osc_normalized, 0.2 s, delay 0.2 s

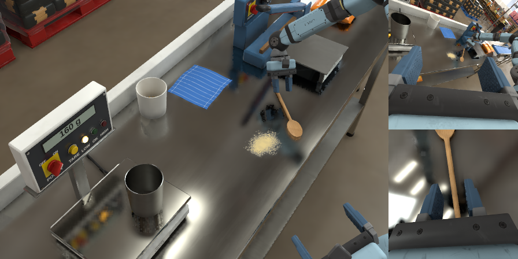R 281 -748 964, -1 62 -79, 100 3 0, 37. L 521 48 1375, 21 -97 -13, -89 -24 39, 94. Camera 818 390 2040, -12 -67 -73, -99 16 2

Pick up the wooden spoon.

[0.000, 0.002, -0.077, 0.000, 0.000, 0.000, 0.21, 0.000, 0.000, 0.000, 0.000, 0.000, 0.000, -1.00]
